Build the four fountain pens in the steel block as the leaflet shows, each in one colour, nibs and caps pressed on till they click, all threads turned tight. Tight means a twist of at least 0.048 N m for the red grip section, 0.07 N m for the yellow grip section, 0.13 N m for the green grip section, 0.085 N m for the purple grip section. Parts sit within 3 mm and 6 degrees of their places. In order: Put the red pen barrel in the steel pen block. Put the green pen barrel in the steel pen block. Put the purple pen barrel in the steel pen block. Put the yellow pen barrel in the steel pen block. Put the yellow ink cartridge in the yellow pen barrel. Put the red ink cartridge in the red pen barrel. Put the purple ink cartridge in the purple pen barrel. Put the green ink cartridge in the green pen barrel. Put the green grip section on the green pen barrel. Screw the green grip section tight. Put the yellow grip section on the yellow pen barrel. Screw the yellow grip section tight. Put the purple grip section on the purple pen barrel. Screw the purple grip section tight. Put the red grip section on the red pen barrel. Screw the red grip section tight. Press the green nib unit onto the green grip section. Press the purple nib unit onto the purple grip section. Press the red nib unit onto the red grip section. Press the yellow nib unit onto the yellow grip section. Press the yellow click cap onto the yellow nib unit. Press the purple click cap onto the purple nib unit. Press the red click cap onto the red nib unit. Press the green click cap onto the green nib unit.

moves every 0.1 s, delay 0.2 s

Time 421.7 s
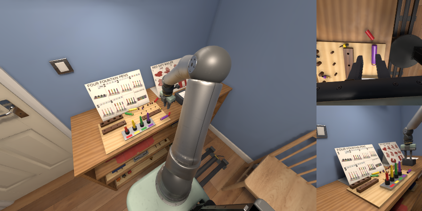C546 R518649388502600503573501431026e536535319

R509532505501477500500
R505527503500485499500
R502515501500493499500
R500505500
hold
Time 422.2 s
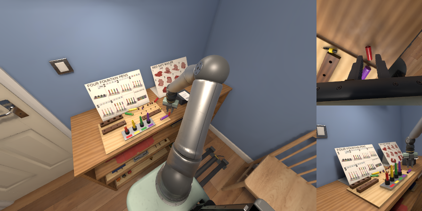C546 R523666391501600503595500468026e542543328

R500500500500500500500
hold
R500501500
R500506500499499500500
R500512501498498501500
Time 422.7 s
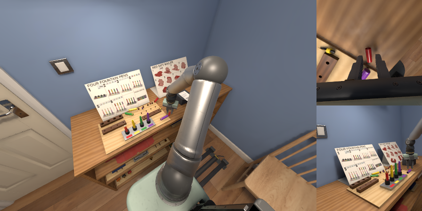C546 R523666391501600504595500468026e542543329

R500513501
R500511500
R499507500
hold
R500500500
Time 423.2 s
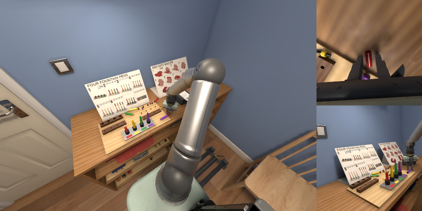C546 R523672391500600502595500470026e543547333

R500499500500500500491
R500500500
hold
hold
R500500500500500500494
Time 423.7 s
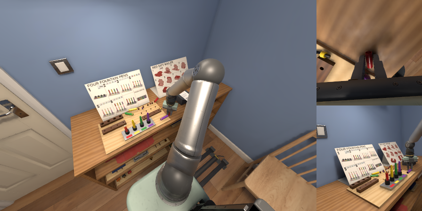C546 R523672392500600502595500470017e543547333

hold
hold
hold
R501491504500503500497e502497496
R503483509500508500500e501495494
R507484520501516499500e498500501
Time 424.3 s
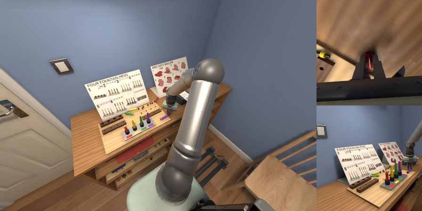C546 R523671392501600502595500468014e543546332

R511491530501523499500
R512498533500525500500
R512503531500524500500
R508508523501518500500
R505511514501511500500
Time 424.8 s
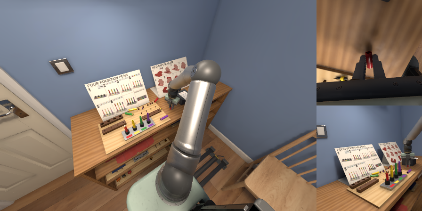C546 R529667407502600502575500434014e541551337

R502512506500505499500
R501511502
R499506500
hold
hold
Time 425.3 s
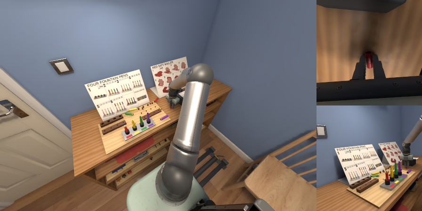C546 R530672411503600502567499426014e540555342

R500500500501500500510
hold
hold
hold
hold
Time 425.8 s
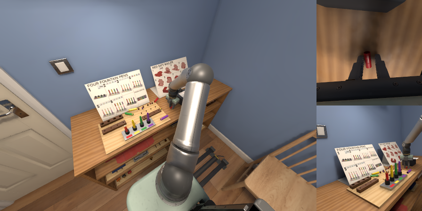C546 R530672411503600503567500426024e540555341

hold
hold
hold
R500493500502500498500
R500486500505500494500
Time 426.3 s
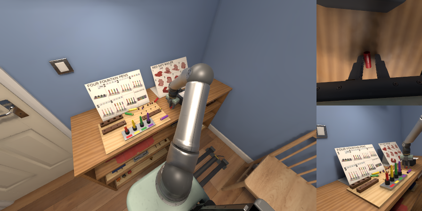C546 R530672411503600503567500426024e540555341

R499486500511500488500
R499489500516499482500
R497489499518499480500e444481487
R496490499518499481500e446488489
R498496500514500485500e451497494
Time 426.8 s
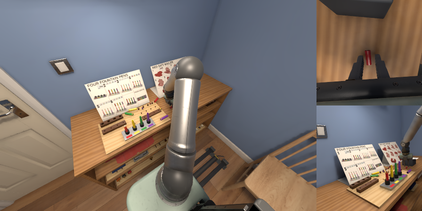C546 R530666411524595522568500427024e527546337

R498501501509500490500e461503499
R499502501504500495500
hold
hold
hold
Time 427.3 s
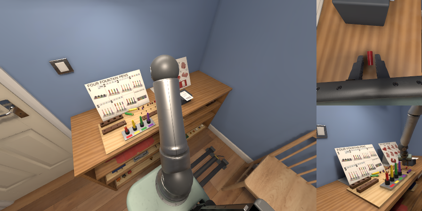C546 R528665411541583538568500427024e505544334

R502507501
R504513502
R503514502
R502511502
R502506501
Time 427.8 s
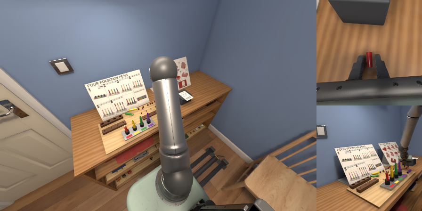C546 R530669411541583538568500427024e504546335

hold
R500500500
R499500500500500500493
R500500500
R500500500
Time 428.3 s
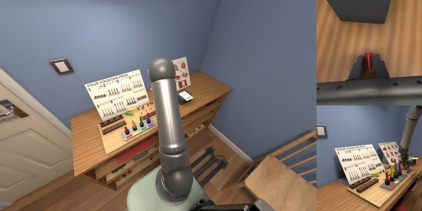C546 R530671412541583538568500427017e503548337

R500500500500500500493
hold
hold
hold
R497486498498499501497
R494471496495498502505
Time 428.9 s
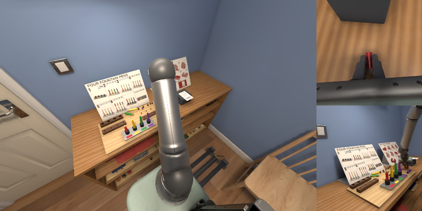C546 R530671412541583538568500427013e503548337

R488461489488496504500
R479458483482493507500
R469457476478490510500
R462459471476489511500
R457465467475489510500
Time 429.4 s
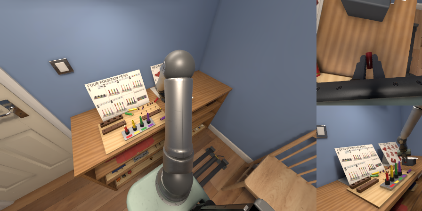C546 R523653406532592523575491434013e516539328

R454470463475490510500e507498496
R451475461475490510500
R451480461475490510500
R449485460475490510500
R448489459475490510500
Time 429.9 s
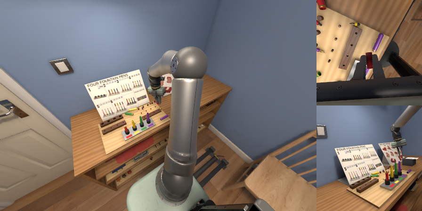C546 R498635386512598484589482457013e521535322

R448492458475490510500e494515521
R449495458475490510500e493518525
R450499459476490510500e490522527
R449503460476490510500
R452508461476490509500
